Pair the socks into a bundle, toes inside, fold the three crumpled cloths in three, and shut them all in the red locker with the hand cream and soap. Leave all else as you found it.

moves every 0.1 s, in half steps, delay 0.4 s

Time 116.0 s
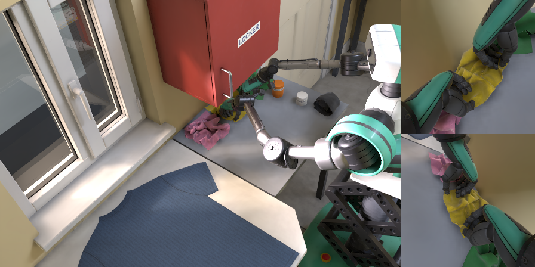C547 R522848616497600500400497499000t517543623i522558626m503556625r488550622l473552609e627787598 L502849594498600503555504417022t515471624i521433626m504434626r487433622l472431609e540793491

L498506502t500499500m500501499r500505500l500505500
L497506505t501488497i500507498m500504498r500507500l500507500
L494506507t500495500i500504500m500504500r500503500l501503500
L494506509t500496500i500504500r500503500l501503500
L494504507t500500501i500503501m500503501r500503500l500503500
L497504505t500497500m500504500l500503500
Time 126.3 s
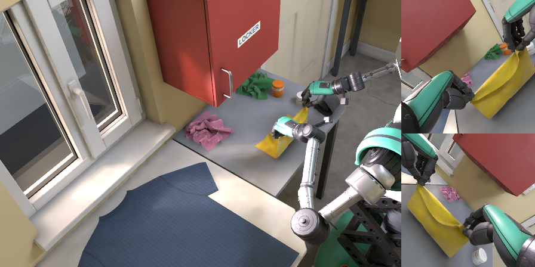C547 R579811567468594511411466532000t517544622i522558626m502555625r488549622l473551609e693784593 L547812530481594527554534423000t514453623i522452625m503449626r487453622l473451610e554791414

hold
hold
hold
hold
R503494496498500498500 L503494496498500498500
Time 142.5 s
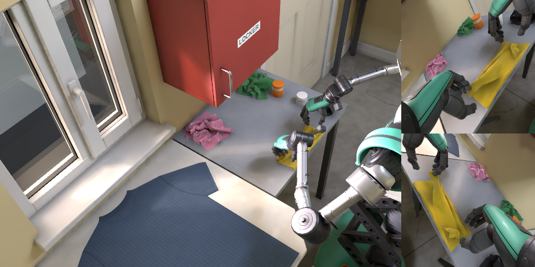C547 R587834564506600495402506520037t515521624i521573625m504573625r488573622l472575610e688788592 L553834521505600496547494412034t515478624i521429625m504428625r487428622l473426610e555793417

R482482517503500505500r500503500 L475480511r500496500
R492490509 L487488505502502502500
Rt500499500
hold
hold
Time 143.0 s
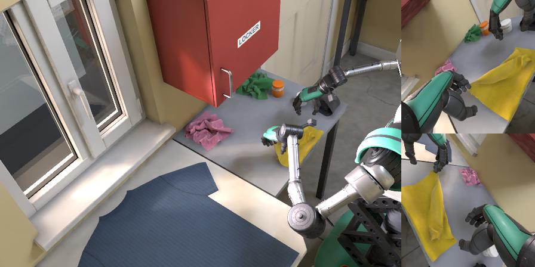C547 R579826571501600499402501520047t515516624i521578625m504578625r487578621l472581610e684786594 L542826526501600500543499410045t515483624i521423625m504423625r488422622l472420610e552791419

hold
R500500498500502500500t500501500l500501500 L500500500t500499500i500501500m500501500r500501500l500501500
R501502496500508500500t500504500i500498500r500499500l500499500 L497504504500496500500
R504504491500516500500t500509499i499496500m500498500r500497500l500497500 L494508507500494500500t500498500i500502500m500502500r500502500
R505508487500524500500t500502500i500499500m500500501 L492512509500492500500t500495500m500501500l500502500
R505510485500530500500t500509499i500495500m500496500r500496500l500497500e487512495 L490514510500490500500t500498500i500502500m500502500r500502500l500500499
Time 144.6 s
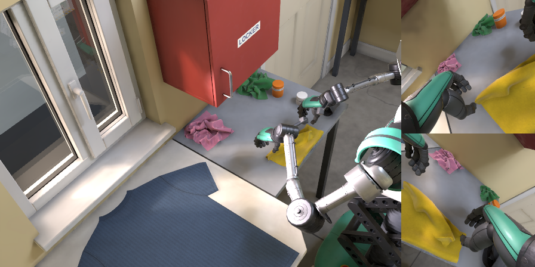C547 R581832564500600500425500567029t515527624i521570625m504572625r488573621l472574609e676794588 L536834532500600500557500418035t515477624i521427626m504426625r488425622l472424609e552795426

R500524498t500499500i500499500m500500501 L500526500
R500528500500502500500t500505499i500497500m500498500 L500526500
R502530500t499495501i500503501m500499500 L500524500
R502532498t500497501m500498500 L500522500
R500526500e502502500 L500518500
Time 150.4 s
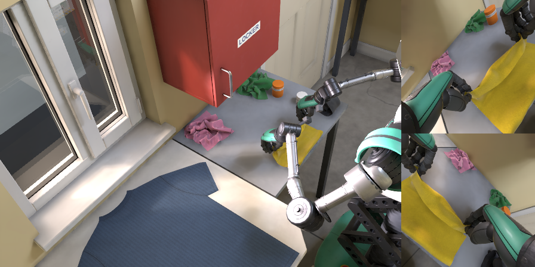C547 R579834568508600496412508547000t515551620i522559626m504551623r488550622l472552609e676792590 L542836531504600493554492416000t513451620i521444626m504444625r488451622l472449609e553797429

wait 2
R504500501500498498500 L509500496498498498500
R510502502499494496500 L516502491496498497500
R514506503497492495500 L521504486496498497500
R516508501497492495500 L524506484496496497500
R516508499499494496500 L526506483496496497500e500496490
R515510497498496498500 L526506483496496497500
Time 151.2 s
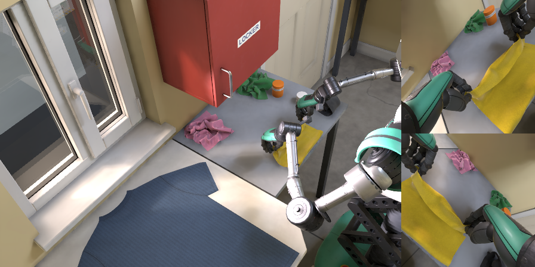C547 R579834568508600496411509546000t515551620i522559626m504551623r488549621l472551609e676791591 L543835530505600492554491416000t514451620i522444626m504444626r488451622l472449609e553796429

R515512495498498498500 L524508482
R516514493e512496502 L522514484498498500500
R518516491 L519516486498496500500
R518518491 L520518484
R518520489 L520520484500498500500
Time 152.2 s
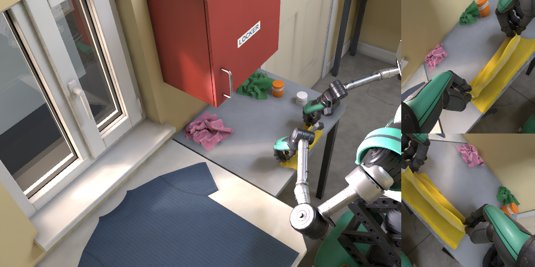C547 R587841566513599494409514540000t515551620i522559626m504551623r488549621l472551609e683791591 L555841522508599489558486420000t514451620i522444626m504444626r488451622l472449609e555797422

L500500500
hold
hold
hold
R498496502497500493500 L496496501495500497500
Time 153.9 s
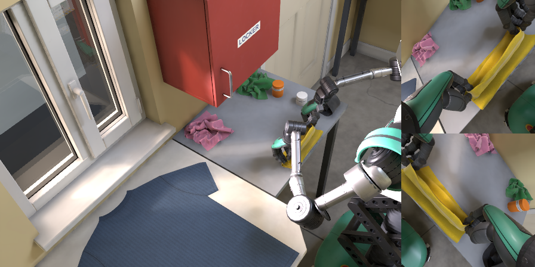C547 R588841565531594487414534538000t515551620i525558626m504552623r488551621l472553609e676791591 L555841522520594472556466424000t515451620i528446625m504443626r488449622l472447609e553798432

Rt500500499i500503500r500503500 L500498500t500501500
Rt500502499 Li501499500
Rt500499500i501503500m500503500r500503500l500503500 Lt500500499i501498500m500498500r500497500l500498500
Ri501503500m500503500r500503500 Lt500502499i500497500m500497500r500497500l500497500
R500498500 Lt500502500
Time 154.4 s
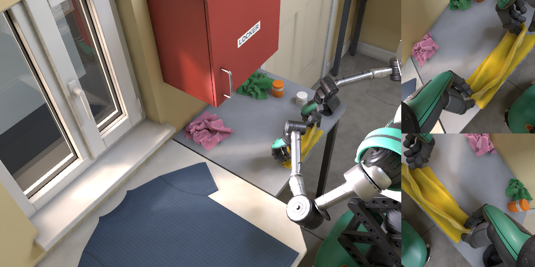C547 R588841565531594487414534538013t515531625i520559625m504558625r488559621l472561609e676791591 L555841522520594472556466424012t515468625i520441625m504441625r488441622l472439609e553798432

hold
Rt500497500i500502500m500503500r500502500l501503500 Lt500503500i500497500m500497500r500497500l500497500
Ri500502500r500503500 L498498500t500503500m500497500r500497500
Rt500497500i500502500 Lm500497500
hold
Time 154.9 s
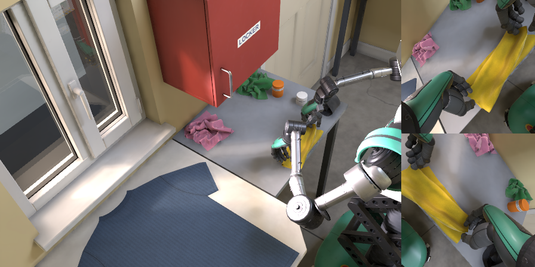C547 R588840565531594487414534538016t515531624i521563625m504562625r488563621l472565609e676791591 L555841522520594472556466424016t515468624i521437625m504438625r488437622l472435609e553798432

Rt500497500i500502500m500502500r500502500l500503500 L500500500t500503500i500498500m500497500r500497500l500498500
Rt500497500i500503500m500503500r500503500l500504500 Lt500503500i500497500m500497500r500497500l500497500
R500498500 Lt500503500
hold
Rt500498500i500502500m500502500r500502500l500502500 Lt500503500i500498500m500498500r500497500l501497500
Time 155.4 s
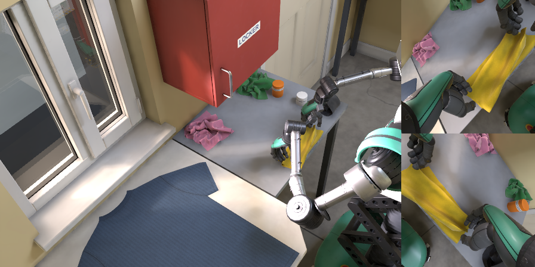C547 R588840565531594487414534538022t515528624i521565625m504565625r488566621l473568609e676791591 L554841522520594473556466424022t515472624i521434625m504434625r488434622l472432609e553798432

Rt500497500i500503500m500503500r500503500l500503500 Lt500503500i500497500m500497500r500497500
Lt500503500l500497500
hold
Rt500498500i500502500m500502500r500502500l500502500 Lt500503500i500498500m500498500r500498500l500497500
Rt500496500i500503500m500503500r500503500l500503500 Lt500503500i500497500m500497500r500497500l500497500
Rm500503500
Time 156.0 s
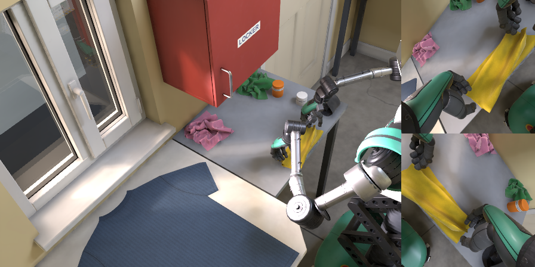C547 R588840565531594487414534538030t515524624i521570625m504570625r487570622l473573609e676791591 L554841522520594472556466424031t515476624i521430625m504430625r488429622l473427609e553798432

hold
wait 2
R503498496503500507500 L502498500507500506500
R505498495507500516500 L502498498514500511500
R507498493509500524500 L502498498521500517500
R508498491511500529500 L502500498525500517500
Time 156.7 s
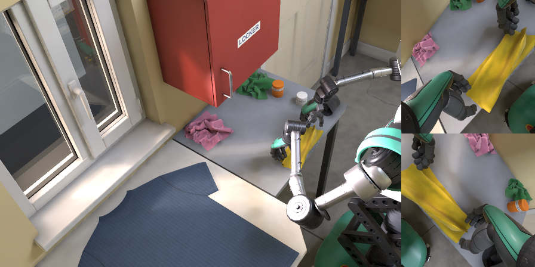C547 R588840565531594487414534538040t514519624i521574625m504574625r487575622l473577609e676791591 L554841522520594472556466424039t515480624i521426625m504426625r488426622l472423609e553798432

R508500489512500531500 L502500498527500520500
R506500489514500531500 L500500498528498522500
R508500491514500531500 L500500498528498522500
R508500491514500531500 L500502498527500520500
R506500491511498529500e535498497 L500502500523500517500
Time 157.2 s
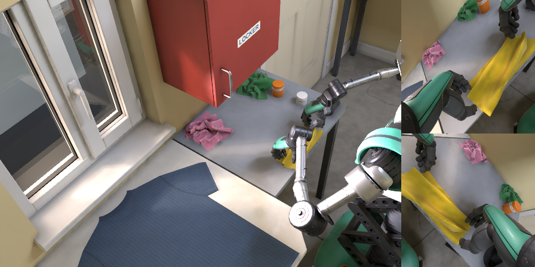C547 R589840564515599493410517540040t514519624i521574625m504574625r487575622l473577609e683791591 L554841522510599486558483421039t515480624i521426625m504426625r488426622l472423609e555798424

R506500491509498524500e527498495 L500502502520500514500
R505500495507500518500 L497502504516500511500
R503500496504500511500 L497504504511500508500
R498506500 L495510503
R493510505 L493514505
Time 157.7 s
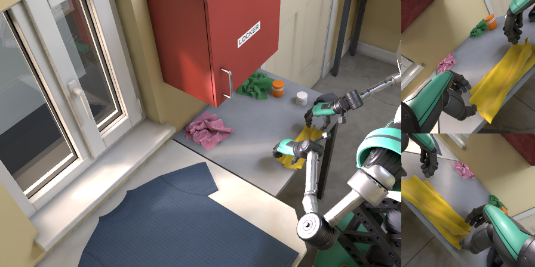C547 R589840562487599506409486539040t514519624i521574625m504574625r487575622l473577609e695791590 L554841523492599511559514421039t515480624i521426625m504426625r488426622l472423609e559797413

R490514510 L491516506
R487512512 L490514508e496500507
R486506509 L488508510
R485502511 L488502510
R485502511 L488502510
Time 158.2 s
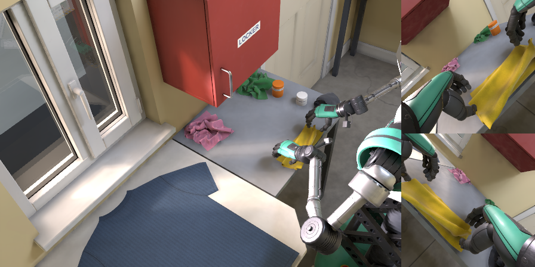C547 R589841562478597509411476538040t514519624i521574625m504574625r487575622l473577609e697792588 L552843524486597519558524422039t515480624i521426625m504426625r488426622l472423609e561798411

R485500513 L485498511
R483500513 L483498511
R485500513 L485500511
R486500509 L487500512
R488500510 L488500510
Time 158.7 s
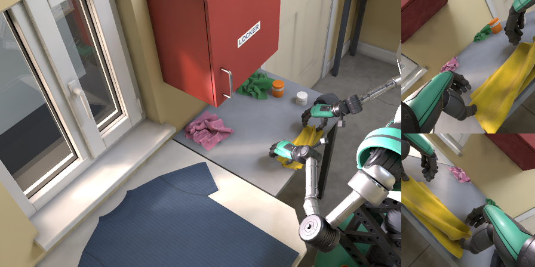C547 R585843565478597509411476538040t514519624i521574625m504574625r487575622l473577609e695793588 L549845527486597519558524422039t515480624i521426625m504426625r488426622l472423609e561799413

R490500508 L490498508
R493498507 L493500505
hold
hold
L500498500
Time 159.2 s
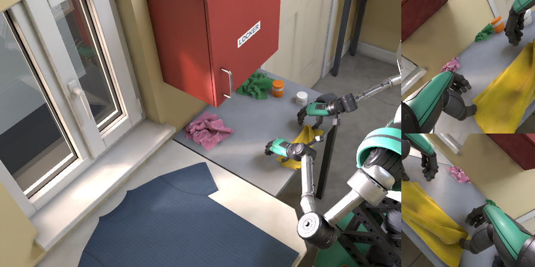C547 R581843568478597509411476538040t514519624i521574625m504574625r487575622l473577609e693793588 L545845530486597519558524422039t515480624i521426625m504426625r488426622l472423609e560800416

hold
R500500500
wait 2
R498500500
hold
R500500500
hold
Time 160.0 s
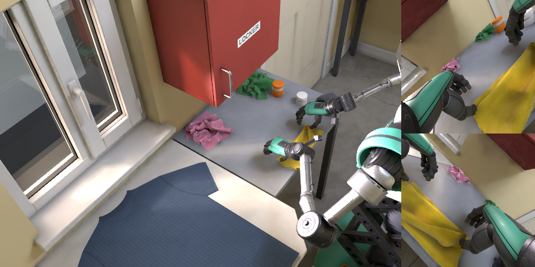C547 R580843569478597509411476538040t514519624i521574625m504574625r487575622l473577609e692793589 L544845531486597519558524422039t515480624i521426625m504426625r488426622l472423609e560800417

hold
R500504500 L500496500
R500510500 L500492500
R500512500 L500486498
R502510502 L500484498
R504506501 L500482498
R506502499 L502480498
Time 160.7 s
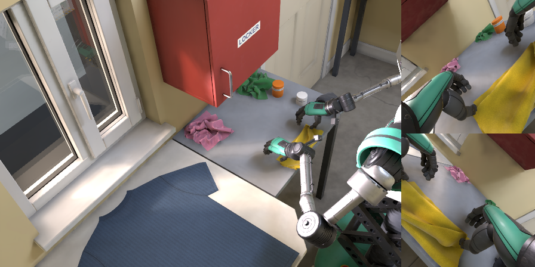C547 R580844569478597509411476538040t514519624i521574625m504574625r487575622l473577609e692794588 L544845531486597519558524422039t515480624i521426625m504426625r488426622l472423609e560800417

R509500496 L503480496
R511500494 L501484496
R514500493t501500500 L498488498
R516500493 L500490500
R516498493t501499500
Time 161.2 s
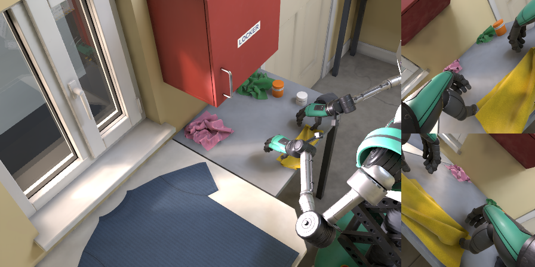C547 R581846569478597509411476538040t515520624i521574625m504574625r487575622l473577609e692794588 L545840530486597519558524422039t515480624i521426625m504426625r488426622l472423609e559799416

R514498493
R511500494t500499500
R509500496
R507500497
hold
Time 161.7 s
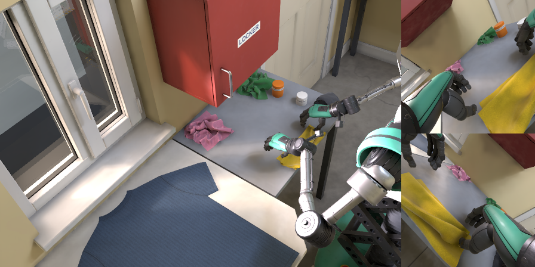C547 R585845567478597509411476538039t515520624i521574625m504574625r487575622l473577609e695794588 L545838530486597519558524422039t515480624i521426625m504426625r488426622l472423609e558797416

hold
R498498500
Rt500501500r500499500l500499500
R498500500499498496500m500499500
R498500500496496489500m501500500e483490511
R496498499495492483500t500505500i500497500m500499500l500499500
R496498499494492480500t499502500i500498500m500498500r500499500l500498500
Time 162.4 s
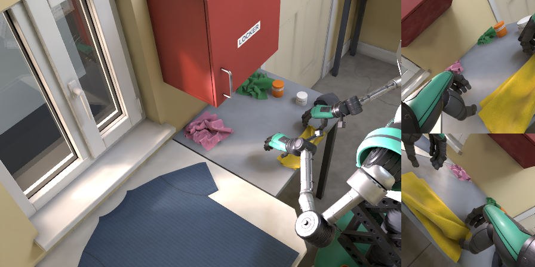C547 R586846566478597509411476538040t516519624i521574625m504574625r487575622l473577609e697793588 L545838530486597519558524422039t515480624i521426625m504426625r488426622l472423609e558798416

R496498499492492480500t500506499i500497500
R496500499493492482500t499500500i500499500r500498500
R496498499495492487500t500499500
R496500499496494489500
hold
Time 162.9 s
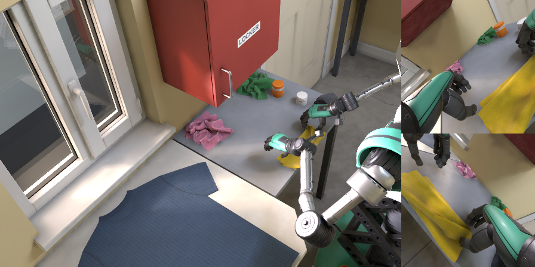C547 R586846566489599505407488535035t515523624i521572625m504573625r487574622l473575609e693791590 L545838530486597519558524422039t515480624i521426625m504426625r488426622l472423609e558798416

hold
hold
Rr500496500l500495500
Rt501509498i500495499m500498499r500495500l500494500
Rt500501500i500498500m500498500r500498500l500498500
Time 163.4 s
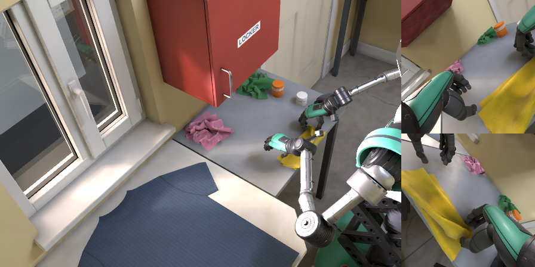C547 R585846565500600500404500530034t515522624i521571625m504572625r488572622l473574609e688790591 L545838530486597519558524422039t515480624i521426625m504426625r488426622l472423609e558798416

Rt500507499i500496499r500497500l500498500
Rt501516496i499491498m500495499l500498500
Rt500501500i500499500m500500501r500499500l500499500
Rt501508498i500495499m500497499r500497500l500497500
Rt501516495i500491498m500494499r500496500l500496500
Rt504531486i499482494m500489497
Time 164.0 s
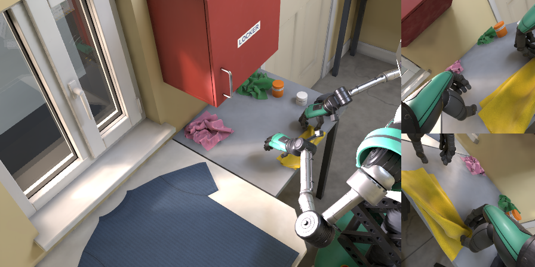C547 R585846565500600500405500530028t515526624i521568625m504570625r488568622l473570609e688790591 L545838530486597519558524422039t515480624i521426625m504426625r488426622l472423609e558798416

R500500500t503528486i499484494m500490497r500497500l500497500
Rt503523487i499484494m500491497r500496500l500496500
Rt503519490i499484494m501494498r500496500l500496500
Rt504522487i499481493m501493498r500496500l500496500
R500502500t504521488i500481493r500497500l500497500
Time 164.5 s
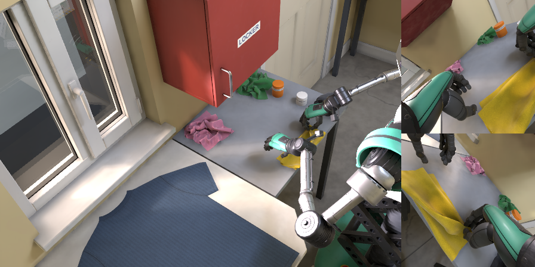C547 R585846565500600500405500530001t516545619i521558623m504562623r488563622l472565609e688790591 L545838530486597519558524422039t515480624i521426625m504426625r488426622l472423609e558798416

Rt505524486i501479492m500492498r500497500l500497500
Rt505525485i501479491m500491497l500497500
Rt504525485i496479491r500497500l500497500
Rt504522487m501492497r500497500l500497500
Rm501491497r500497500
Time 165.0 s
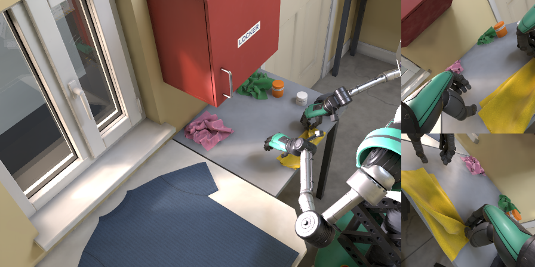C547 R585846566500600500405500530000t515547619i519558624m504558623r488558622l472560609e688790591 L545838530486597519558524422039t515480624i521426625m504426625r488426622l472423609e558798416

Rt505522486i491485493m501489496l500498500
Rr500498500l500498500
Rt505522486i491484493
Rm501488495r500498500l500498500
Rt505523485i492483492
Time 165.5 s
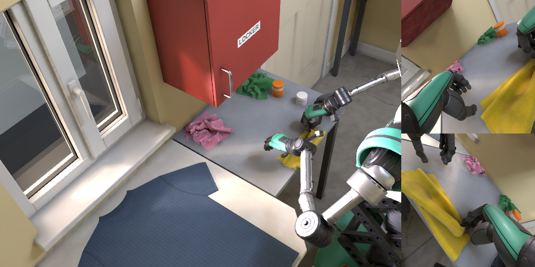C547 R585846566500600500405500530000t515554617i528551623m504557624r488553622l472555609e688790591 L545838530486597519558524422039t515480624i521426625m504426625r488426622l472423609e558798416

Ri493481490m501487494r500498500
Rt506523485i495479490l500499500
Ri497478489m501485493
hold
hold
R502498500497502493500
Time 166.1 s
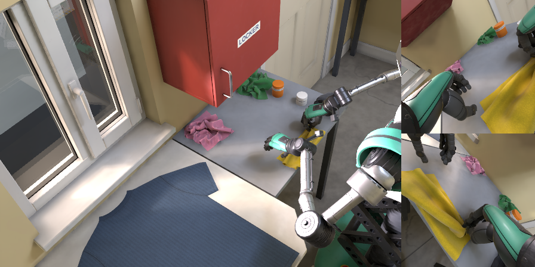C547 R585846566500600500405500530000t513555618i523553625m504559626r487550622l472552609e688790591 L545838530486597519558524422039t515480624i521426625m504426625r488426622l472423609e558798416

R502496500495504485500
R502492500492504478500
R504490501491504472500
R504490501490504469500
R504490501490504467500
R504490501490504467500
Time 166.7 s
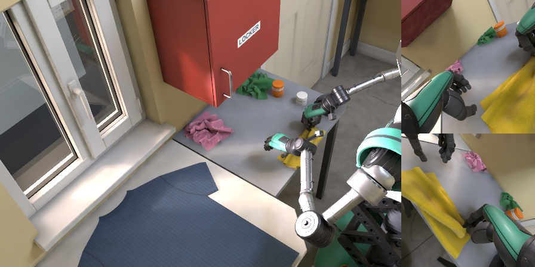C547 R586846565507600497405508531000t512555618i522553625m503559626r488549622l472552609e686790591 L545838530486597519558524422039t515480624i521426625m504426625r488426622l472423609e558798416

R504490499489504471500
R504492499492504478500
R502494500495502483500
hold
R500498500498500498500
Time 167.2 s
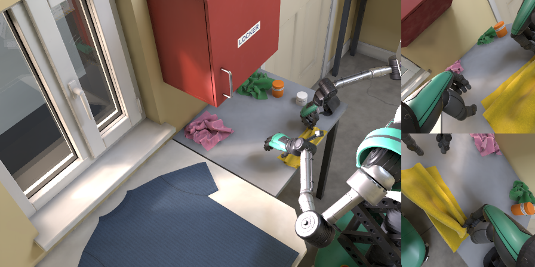C547 R588843565535593487413537532000t512555618i522553625m503559626r488549622l472552609e675789592 L545838530486597519558524422039t515480624i521426625m504426625r488426622l472423609e558798416

hold
hold
R496498501
R492494500
R492492500
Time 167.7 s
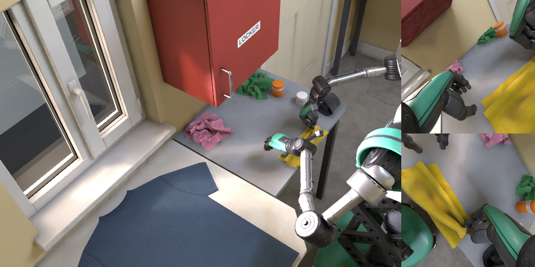C547 R589842565544588483418547532000t512555618i521553625m503559626r488549622l472552609e670789591 L545838530486597519558524422039t515480624i521426625m504426625r488426622l472423609e558798416

R491492502
Rt507514492i498484492m502488494r500502500l500501500
R498496502t504497502i499495498m501494497r500506500l500505500
R498496502502500502500t504481506i500505500m501501499r500511500l502507500e499492504
Rt505480507i501504500m502498499r500507500l500506500
